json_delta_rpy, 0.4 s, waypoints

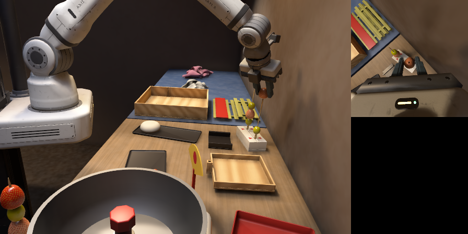R 716 -185 199, 46 29 -84, 51 -86 -2, 31. Camera 222 -904 411, 25 90 -35, 97 -26 3

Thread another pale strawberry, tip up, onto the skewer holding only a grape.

{"arm": {"position": {"x": -3.6, "y": 0.4, "z": -62.4}, "rotation": {"roll": 0.0, "pitch": -0.1, "yaw": 0.0}, "grip": 0.27}}
